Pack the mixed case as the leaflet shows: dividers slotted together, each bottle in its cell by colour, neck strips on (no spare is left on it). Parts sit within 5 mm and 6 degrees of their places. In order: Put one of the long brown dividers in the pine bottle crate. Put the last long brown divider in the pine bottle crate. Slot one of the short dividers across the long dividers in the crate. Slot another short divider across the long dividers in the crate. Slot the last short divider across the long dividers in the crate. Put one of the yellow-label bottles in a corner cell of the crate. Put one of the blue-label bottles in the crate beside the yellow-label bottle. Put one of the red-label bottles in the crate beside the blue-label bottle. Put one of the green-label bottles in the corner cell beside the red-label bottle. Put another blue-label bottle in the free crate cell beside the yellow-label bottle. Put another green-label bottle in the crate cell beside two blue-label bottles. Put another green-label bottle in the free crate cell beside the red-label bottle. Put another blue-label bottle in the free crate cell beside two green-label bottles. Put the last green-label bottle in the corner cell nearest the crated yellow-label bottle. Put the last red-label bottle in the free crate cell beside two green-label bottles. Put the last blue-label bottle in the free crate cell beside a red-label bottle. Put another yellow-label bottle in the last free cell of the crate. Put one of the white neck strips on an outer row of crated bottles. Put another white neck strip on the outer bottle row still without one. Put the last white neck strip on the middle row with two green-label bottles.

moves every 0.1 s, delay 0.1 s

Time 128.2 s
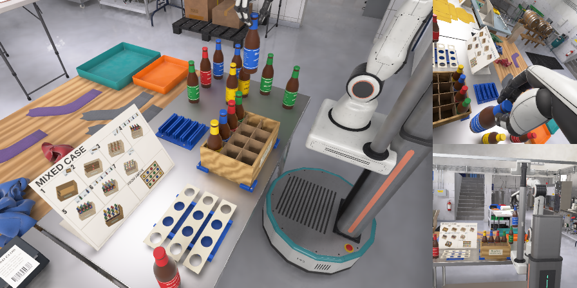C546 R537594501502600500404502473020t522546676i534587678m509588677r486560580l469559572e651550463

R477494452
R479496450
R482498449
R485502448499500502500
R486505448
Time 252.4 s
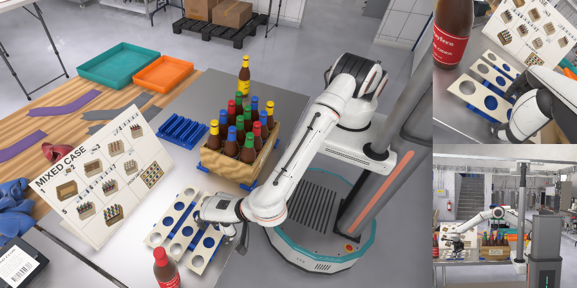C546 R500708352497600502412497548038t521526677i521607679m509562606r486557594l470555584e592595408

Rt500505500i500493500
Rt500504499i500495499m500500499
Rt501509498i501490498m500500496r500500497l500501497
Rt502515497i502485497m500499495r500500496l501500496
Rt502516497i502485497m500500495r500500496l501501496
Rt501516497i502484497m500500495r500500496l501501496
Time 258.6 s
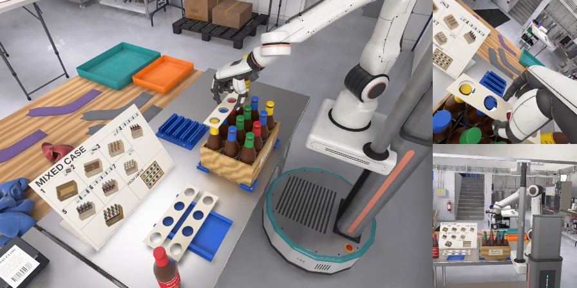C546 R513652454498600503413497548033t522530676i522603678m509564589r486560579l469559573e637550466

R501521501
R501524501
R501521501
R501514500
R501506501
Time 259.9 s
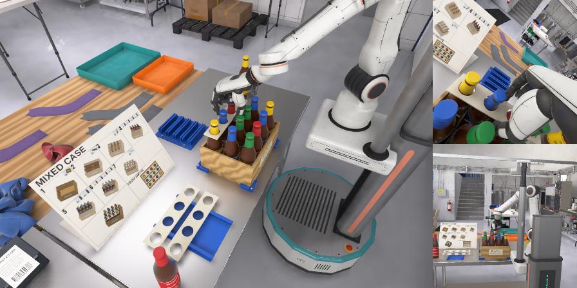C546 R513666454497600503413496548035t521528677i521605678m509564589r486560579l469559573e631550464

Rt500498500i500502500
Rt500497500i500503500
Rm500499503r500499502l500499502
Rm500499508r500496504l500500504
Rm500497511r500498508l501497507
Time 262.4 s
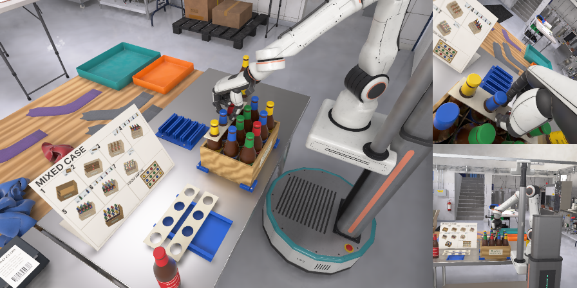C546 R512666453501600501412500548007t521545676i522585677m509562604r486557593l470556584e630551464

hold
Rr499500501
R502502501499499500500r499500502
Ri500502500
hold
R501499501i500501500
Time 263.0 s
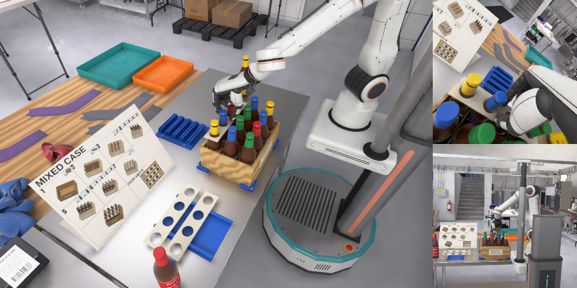C546 R512666453500600500412500547010t521545677i522588678m509562606r485557593l470556585e630550464

R501488501
R501472501t500497500i499502500
R501457500t500492500i499508500
R500449498t500487500i499513500r500500499
R498454491t500484500i500517500
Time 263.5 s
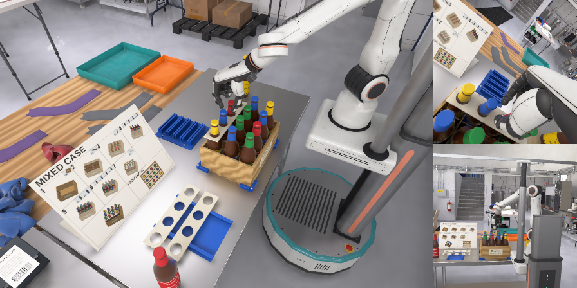C546 R512652452500600500412500548017t521539677i521593678m509562606r485557595l470556585e635550466

R494464481t500485500i500515500
R489481468
R486496457501500500500
R485509453
R485517452
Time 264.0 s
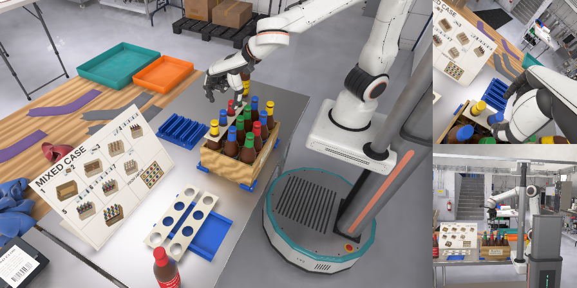C546 R508640439500600501412499548042t521523677i521610678m509562606r485557594l470556585e632550464

R486522454
R486524455499500501500
R486526456
R487528456
R487529456
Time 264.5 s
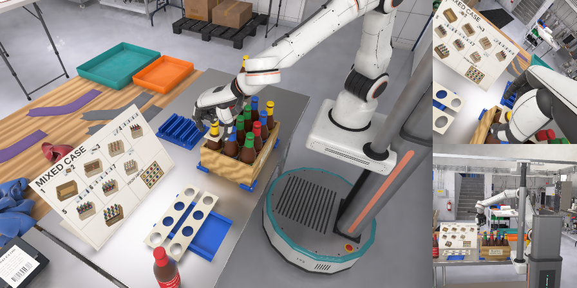C546 R499651413500600502413499548043t521522677i521611678m509562606r485557594l470556585e615556451

R486528457
R486529457
R487529458499500502500
R487529458
R487530458
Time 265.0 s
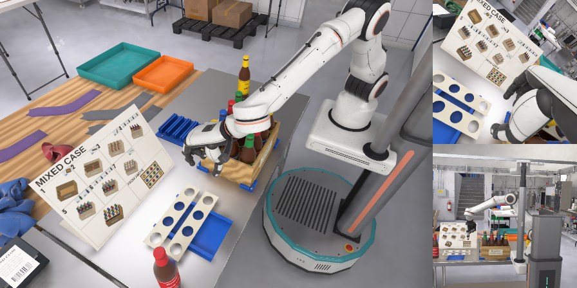C546 R490669387499600502413498549043t521522677i521611678m509562606r485557594l470556585e600568435

R488533460
R488535462
R489539466
R491541471500500502500
R494537482
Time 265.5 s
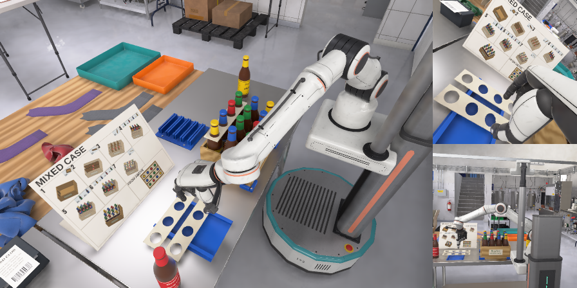C546 R483689366499600502413498549043t521522677i521611678m509562606r485557594l470556585e588588419

R497530491
R499515497
hold
R501498501
hold
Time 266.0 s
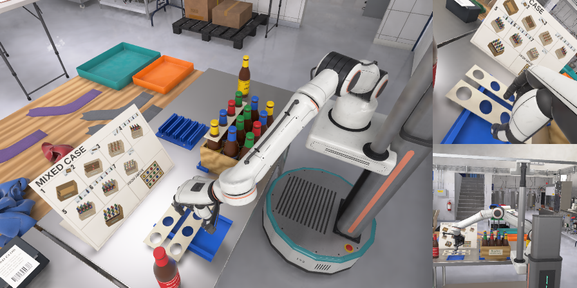C546 R482700362498600502413497549043t521522677i521611678m509562606r485557594l470556585e585598414

R501501501
R501506501499499500500
R502512501
R501513500
R501511500
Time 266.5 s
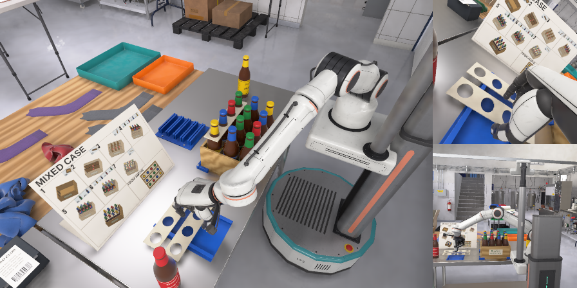C546 R482703362498600501412497548043t521522677i521611678m509562606r485557594l470556585e584598414

R501509500
R501507501
R501504501
hold
hold
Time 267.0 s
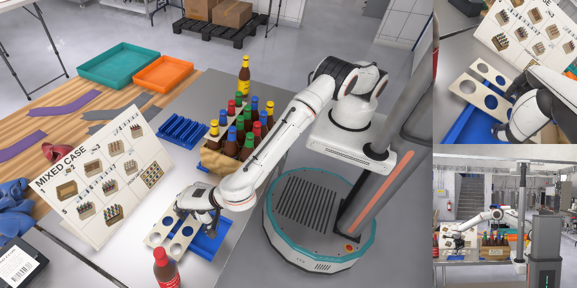C546 R482708362498600501412497548043t521522677i521611678m509562606r485557594l470556585e584600413

Rt500505500i500497500
Rt500507500i500495500
Rt500507500i500495500
Rt500505500i500495500
Rt500505500i500495500
Rt500503499i500496499
Rt501509498i501491498m500500496r500501496l501500497
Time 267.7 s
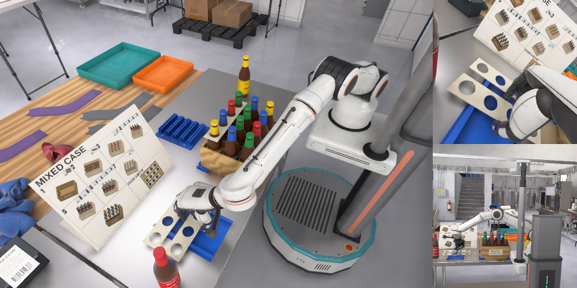C546 R482708362498600501412497548033t521530677i521606678m509562605r485557594l470556585e584600413

Rt501514497i501486497m500499495r500500496
Rt501515497i501486498r500500496l501501496
Rt501515497i501486498m500500495r500500496l501501496
Rm500500495r500500496
Ri502485498r500501496l500501497
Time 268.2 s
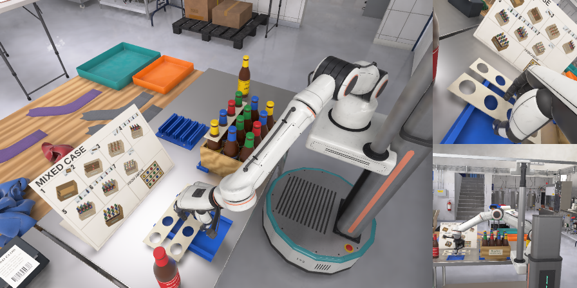C546 R482708362498600501412497548031t521531676i521605678m509561600r486557589l470557580e584600413

Rm500500496r500501496l500501497
R501498500m500500496r500501496l500501497
R501492500
R501484501m500501496r500501497l500501497
R501470501
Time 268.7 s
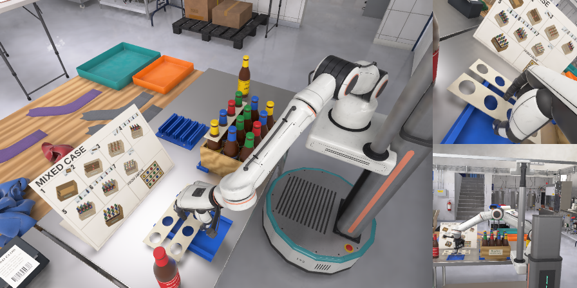C546 R482706361498600501412497548031t521531676i522605678m509561593r486558583l469558575e584600413

R501460501m500502498r500502498l500501498
R501461501
R501469501m500501499r499502498
R500483501
hold
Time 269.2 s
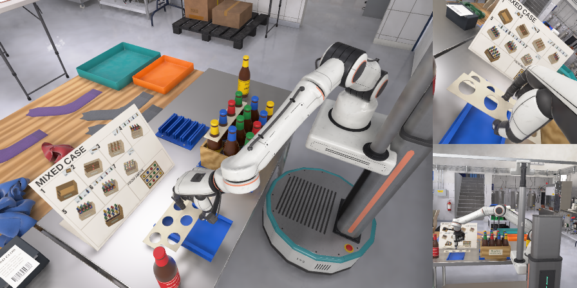C546 R482688362497600501412497548032t521531676i522605678m509564589r486560580l469559573e587592416

hold
R501499501
R501496501
R502484501
R503470503
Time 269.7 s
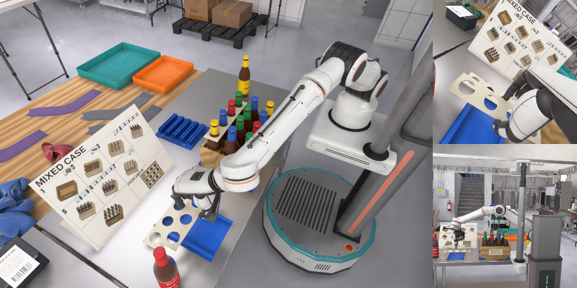C546 R482688362498600501412497548032t521531676i522605678m509564589r485560580l469560573e587592416

R506457507
R510450512
R515450519
R520455525
R525462530
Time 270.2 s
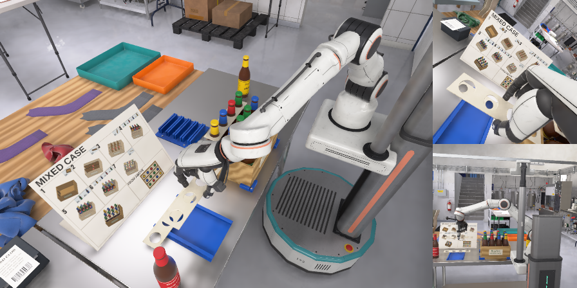C546 R486665367497600501412497548032t521531676i522605678m509564589r485560580l469560573e594579423

R529467535
R531475539501500500500
R532480542
R534486543501500499500
R535490543
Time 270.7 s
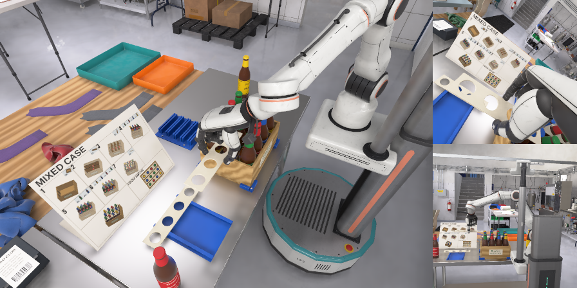C546 R502649386496600500412496547032t521531676i522605678m509564589r485560580l469560573e611560440

R535493543501500499500
R535495544
R535496544
R535496543501500499500
R536497545
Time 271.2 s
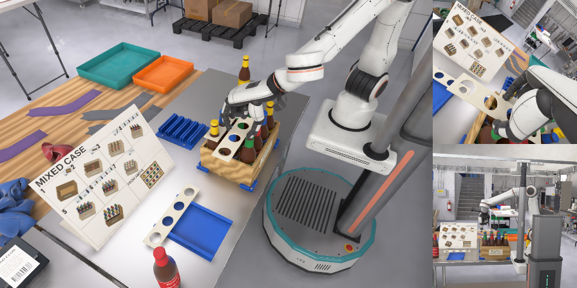C546 R521646409495600500412496547032t521531676i522605678m509564589r485560580l469560573e631551459

R536497545
R534500543502500499500
R532505540
R524513529
R514518518
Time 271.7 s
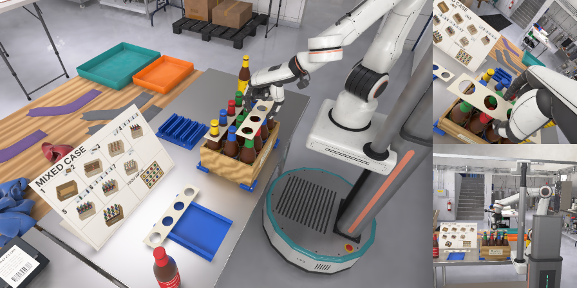C546 R541646434495600501411495546032t521531676i522605678m509564589r485560580l469560573e655551476

R506513508
hold
hold
R500504501500500499500
R499510501500500498500
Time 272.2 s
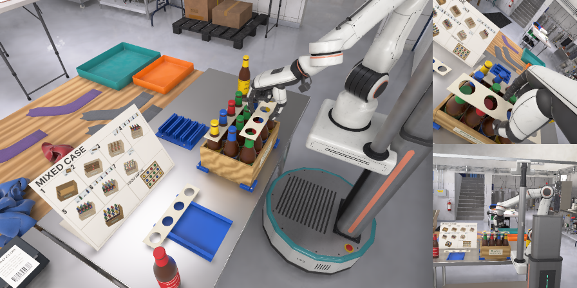C546 R543651437496600502412496546032t521531676i522605678m509564589r485560580l469560573e658551478

R500514501
R500516501
R501521501
R501524501
R501520501
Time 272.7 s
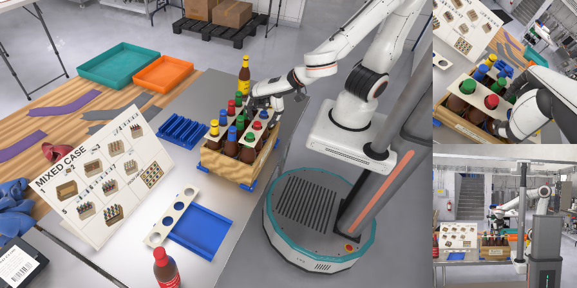C546 R543661437498600502411497546032t521531676i522605678m509564589r485560580l469560573e653551475

R501514501
R501508501
hold
hold
Rt500510499i501488498
Rt500503500i500496500
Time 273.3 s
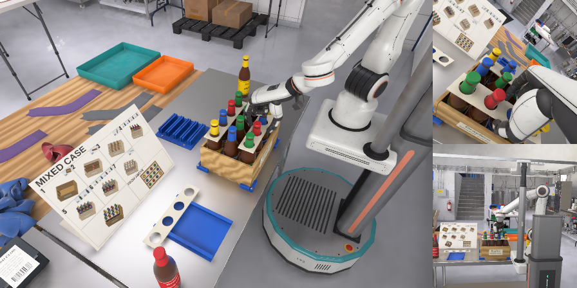C546 R543666437498600502411497546032t521531676i522605678m509564589r485560580l469560573e650550473

Rt500499500i500501500
Ri500502500
Rt500499500i500502500
Rt500498500i500502500
Rt500497500i500503500
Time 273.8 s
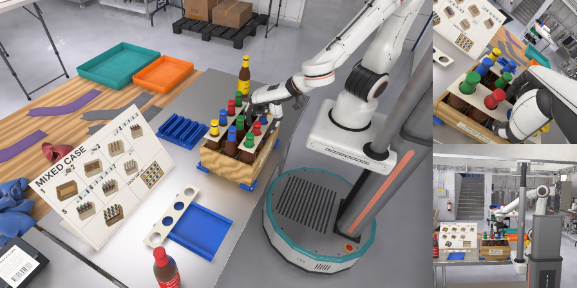C546 R543666437498600502411497546036t521529677i521607678m509564589r485560580l469560573e650550473

Rt500497500i500502500m500500501r500500501l500500501
Rt500497500m500499507r501497504l500500504
Ri500499500m500497510r500497509l501497507
R500498501m500498511r500499506l502495506
R498494500499500499500m500500508r500499504l501497505
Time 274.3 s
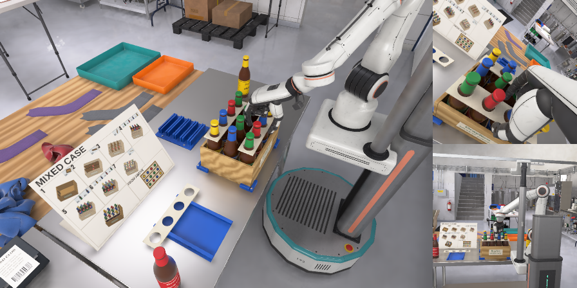C546 R543666437498600502411497546039t521525677i521609678m509561597r486557586l469557578e650550473

R497491498498500498500m500500505r500500503l500500502
R498493498m500501504l501500502
Rm500500502r500500503l501500503
R500499501r500500503
Rt500503500i500496500m500500501r500500504l500500502
